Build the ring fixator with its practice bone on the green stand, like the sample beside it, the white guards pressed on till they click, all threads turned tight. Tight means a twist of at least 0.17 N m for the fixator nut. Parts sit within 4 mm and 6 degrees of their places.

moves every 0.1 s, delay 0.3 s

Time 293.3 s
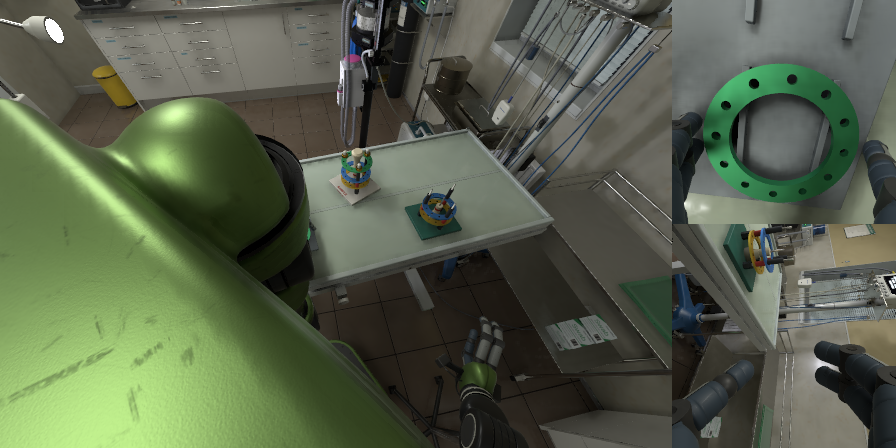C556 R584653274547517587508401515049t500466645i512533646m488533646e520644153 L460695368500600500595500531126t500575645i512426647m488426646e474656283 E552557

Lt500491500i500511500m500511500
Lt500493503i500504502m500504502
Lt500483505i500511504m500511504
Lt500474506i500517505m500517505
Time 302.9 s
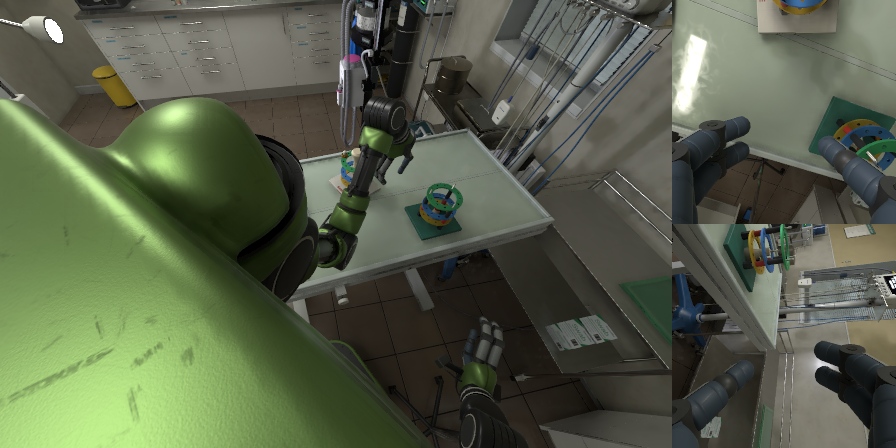C556 R584653274547517587508401515049t500466645i512533646m488533646e519644153 L537637387500600500586500550049t500533646i512468647m488468647e495644324 E552557

L431503498500494501500t500496499i500503499m500503499
L431505499500494501500t500483495i500514497m500514497
L431507499500494501500t500506503i500498502m500497502
L432509499500493501500m500497502
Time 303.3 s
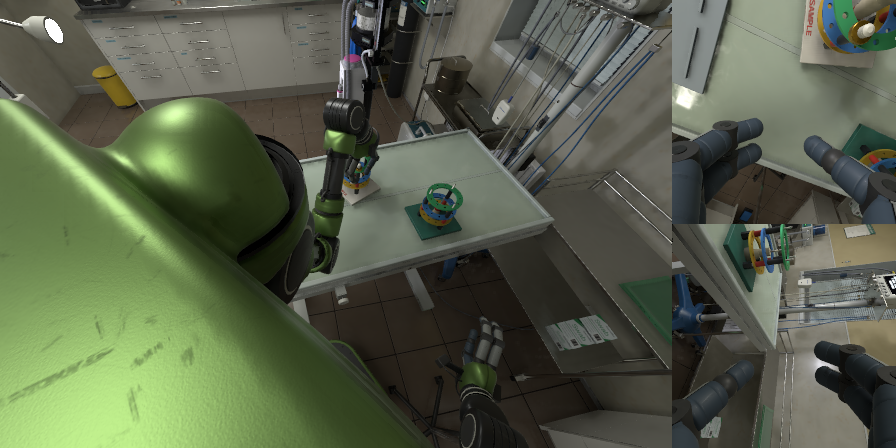C556 R584653274547517587508401515049t500466645i512533646m488533646e520644153 L516638387500600499582500557026t500521643i512478645m488478645e487646322 E552557

L432511498500493501500
L432513498499493501500t500504501
L433515498499493501500
L434518498500493501500
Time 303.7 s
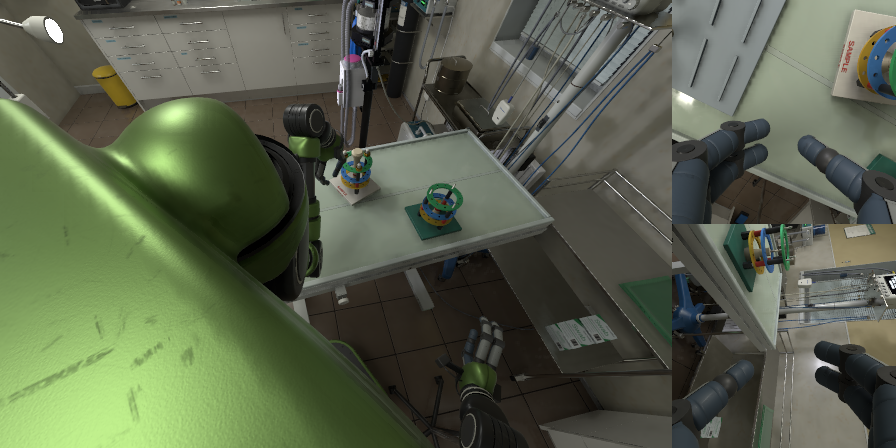C556 R584653274547517587508401515049t500466645i512533646m488533646e520644153 L492641387500600499578500563026t500522645i512479646m488479646e477649319 E552557

L435522498500494501500
L436525498500494501500
L438529498500494501500
L441533499500493501500
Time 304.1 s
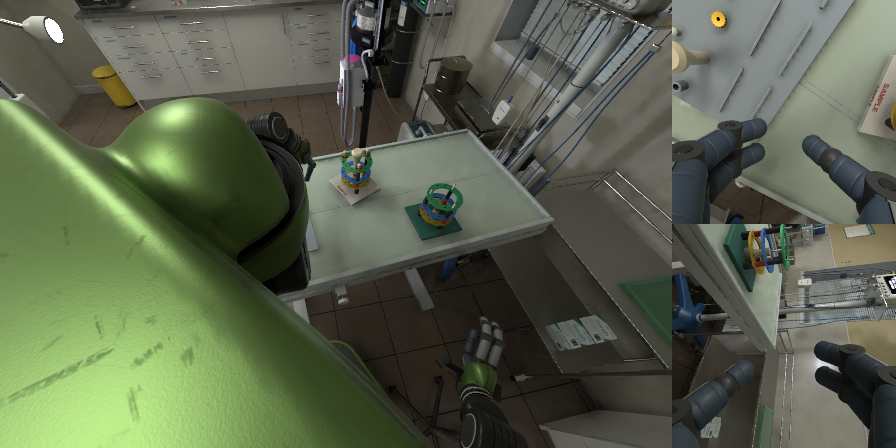C556 R584653274547517587508401515049t500466645i512533646m488533646e520644153 L468646387500600499572501569030t500524645i512478646m488477647e469650315 E552557

L444538499500493501500
L449543499500493501500
L454549498500493501500
L462553498500493501500
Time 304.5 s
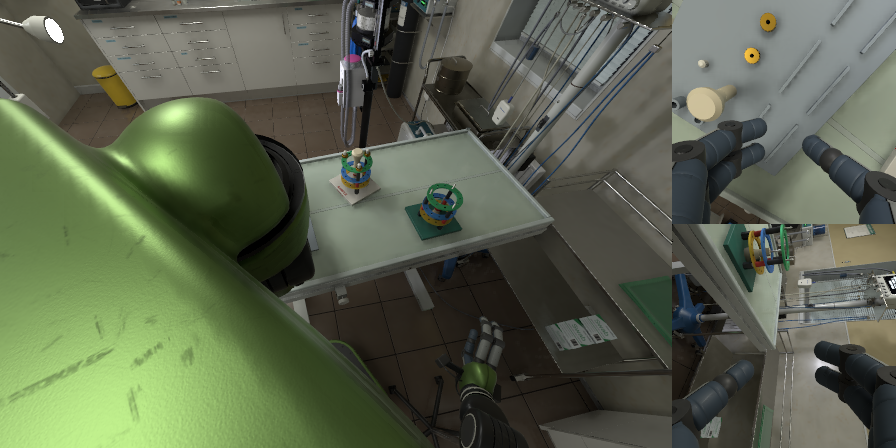C556 R584653274547517587508401515049t500466645i512533646m488533646e520644153 L444659387500600498566502575030t500524645i512478646m488477647e462651310 E552557

L471557499500494501500
L481553499501495501500
L490545499501496501500
L496530499501497501500
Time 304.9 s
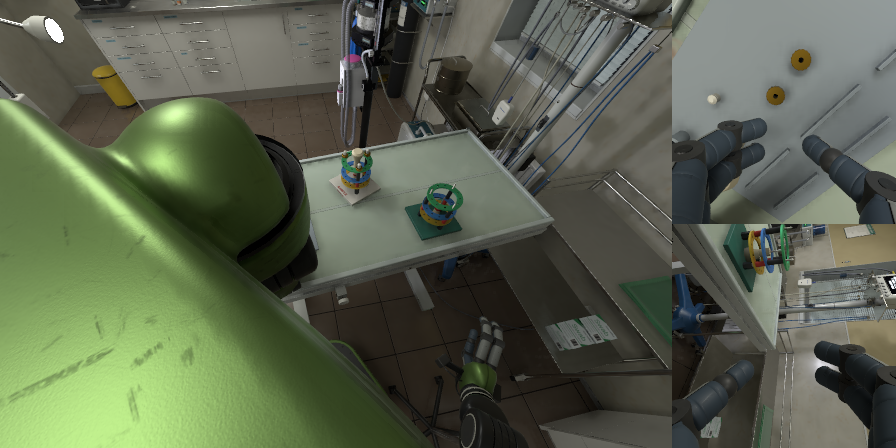C556 R584653274547517587508401515049t500466645i512533646m488533646e520644153 L431675387500600497560502580030t500524645i512478646m488477647e461652306 E552557

hold
hold
hold
hold
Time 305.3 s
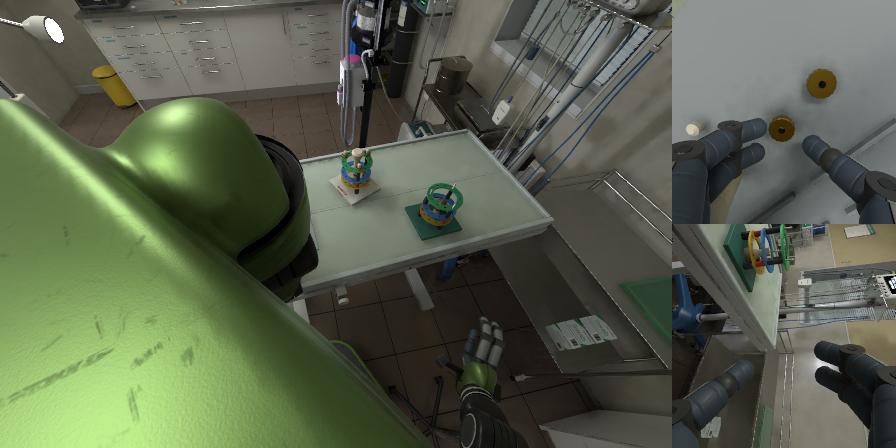C556 R584653274547517587508401515049t500466645i512533646m488533646e520644153 L427690387499600498556502583030t500524645i512478646m488477647e462653302 E552557

hold
hold
L501499499
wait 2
L501504499500499500500
L501510499
L501514498
L500514499
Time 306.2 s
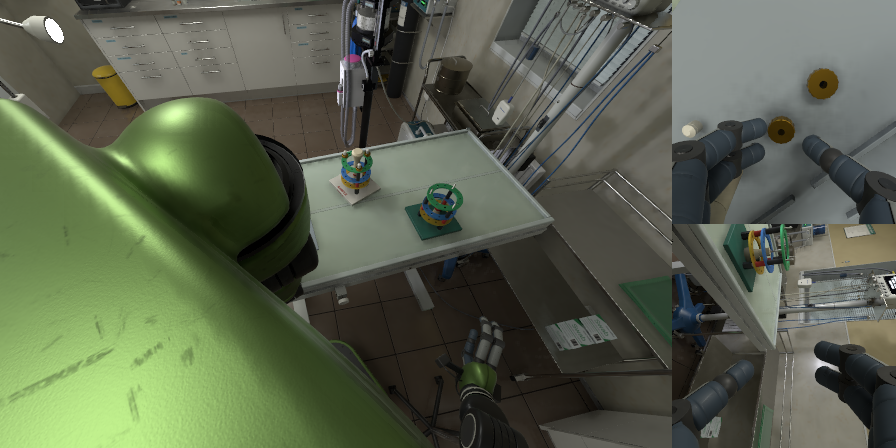C556 R584653274547517587508401515049t500466645i512533646m488533646e520644153 L427690387499600498556502583030t500524645i512478646m488477647e462653302 E552557

L500509499
hold
hold
Lt500496500i500504500m500505500
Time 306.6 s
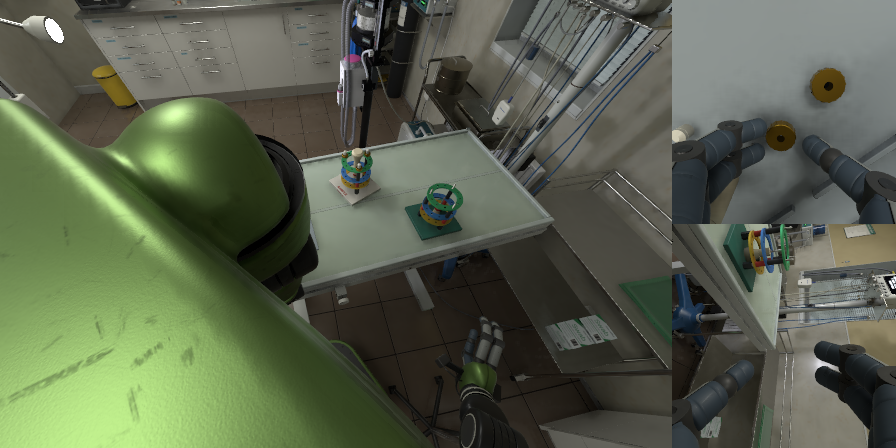C556 R584653274547517587508401515049t500466645i512533646m488533646e520644153 L427695387499600498555503583030t500524645i512478646m488477647e463654301 E552557

Li500505500
Lt500495500m500506500
Lt500495500i500505500m500506500
Lt500495500i500505500m500505500
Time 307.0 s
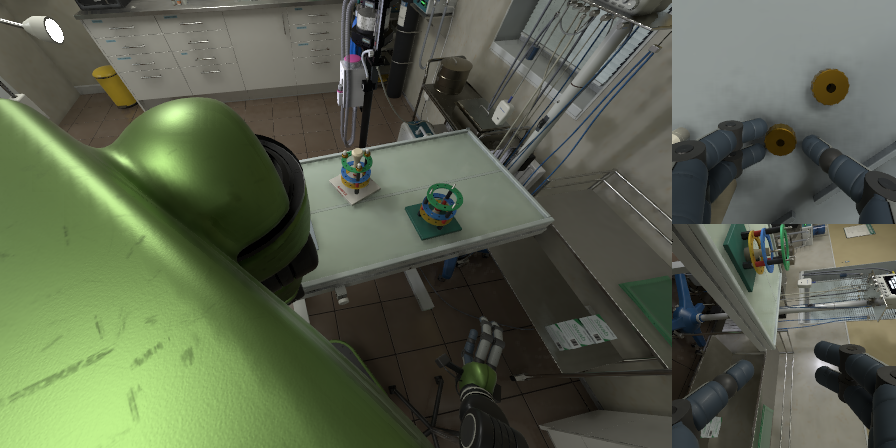C556 R584653274547517587508401515049t500466645i512533646m488533646e520644153 L427695387499600498555502583027t500522645i512479647m488479647e463654301 E552557

Lt500498500i500505500m500506500
Li500501499m500502499
Lt500495498i500503498m500504498
L500499499t500493497i500504498m500504498
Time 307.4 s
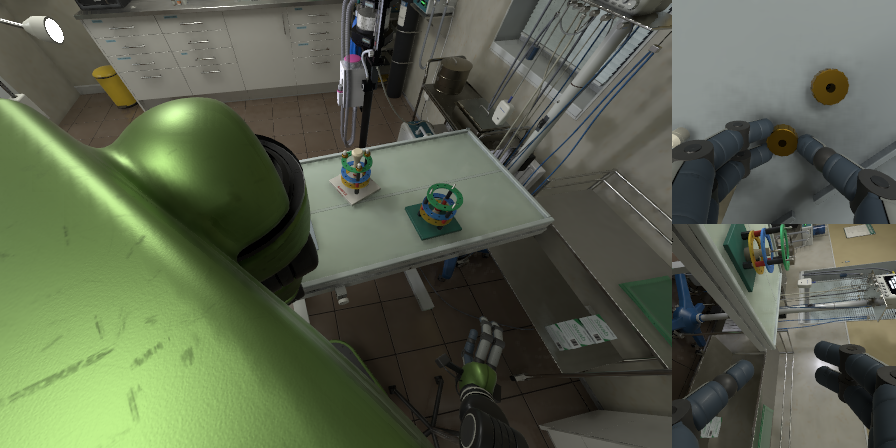C556 R584653274547517587508401515049t500466645i512533646m488533646e520644153 L427695387499600498555502583018t500519646i512483647m488484647e463654301 E552557

L500495499t500494498
L500489499i500504499m500503499
L500483500t500496499
L500481500
